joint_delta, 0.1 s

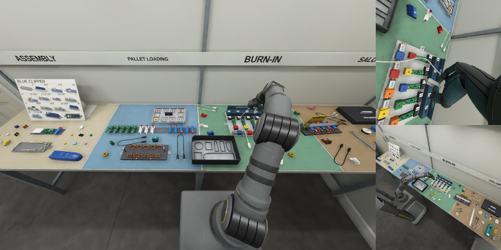R joints 21 35 -8 70 19 44 -92, 588 -250 201, 12 -58 -81, 72 61 -32, 0, tips 15 29 91, 16 46 92, 6 38 53. Torso joints 548. Base. Head 0 48. Camera 19 158 698, 67 0 -74, 0 -100 0

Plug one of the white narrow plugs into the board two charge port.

R464536474488510439621499t501515492i503485488m500500500 B500500500
